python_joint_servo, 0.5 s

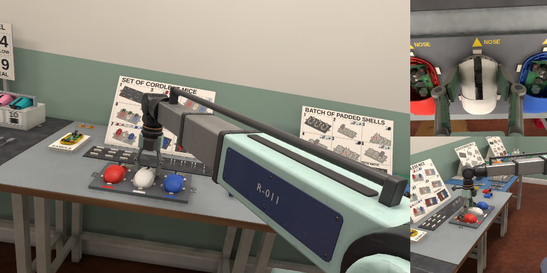R joints 59 87 145 145 1 -87 31, 439 -637 832, 1 1 -100, -100 -1 -1, 57. Torso joints 613. Camera 290 207 1275, -2 -94 -33, -99 -3 16
arm.servo_j([1.025, 1.513, 0.145, 0.145, 0.009, -1.518, 0.536])
arm.gripper.move(0.057)
torso.move(0.613)

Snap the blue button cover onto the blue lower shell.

arm.servo_j([1.025, 1.514, 0.145, 0.144, 0.009, -1.519, 0.536])
arm.gripper.move(0.068)
